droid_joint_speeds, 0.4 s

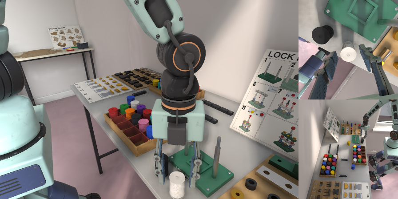R joints 49 24 20 127 -17 31 -68, 350 -197 839, -1 -1 -100, 78 -62 0, 56. Torso joints 312. Base. Camera 168 -448 1184, 39 81 -43, 89 -46 -5

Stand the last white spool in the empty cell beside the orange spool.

[0.00, 0.01, 0.00, 0.00, 0.00, -0.01, 0.00, 0.77, 0.000, 0.000, 0.000, 0.000]
